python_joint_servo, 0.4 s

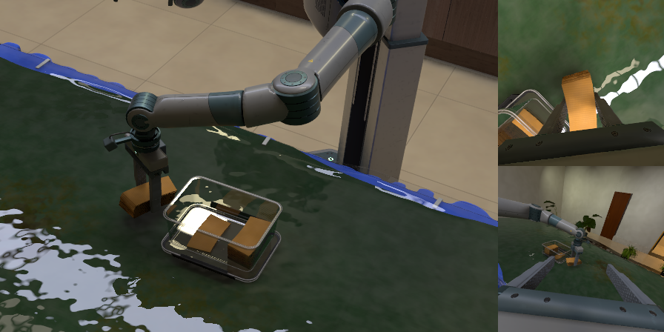R joints 50 20 -21 114 -99 75 -18, 616 8 1101, 24 93 -29, 97 -23 7, 128. L joints 84 47 -95 71 -91 80 41, 700 427 789, -1 0 -100, 29 -96 0, 58. Torso joints 631. Camera 968 1912 2137, -25 -73 -64, -95 29 5
right.servo_j([0.872, 0.351, -0.362, 1.986, -1.724, 1.307, -0.312])
right.gripper.move(0.128)
left.servo_j([1.467, 0.828, -1.659, 1.248, -1.583, 1.392, 0.713])
left.gripper.move(0.058)
torso.move(0.631)

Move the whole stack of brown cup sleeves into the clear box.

right.servo_j([0.872, 0.351, -0.362, 1.987, -1.724, 1.307, -0.312])
left.servo_j([1.548, 0.847, -1.637, 1.283, -1.559, 1.485, 0.725])
left.gripper.move(0.049)
